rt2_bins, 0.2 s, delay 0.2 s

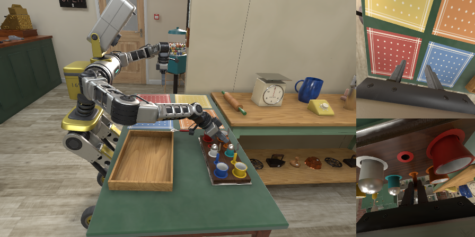R 630 -332 64, 75 -1 -67, 1 100 -1, 10. L 360 171 172, 0 0 -100, 0 -100 0, 50. Base. Camera 335 -1041 543, 10 88 -46, 100 -8 4

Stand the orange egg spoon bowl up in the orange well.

0 128 128 128 128 128 128 200 128 128 128 128 128 128 140 128 128 128
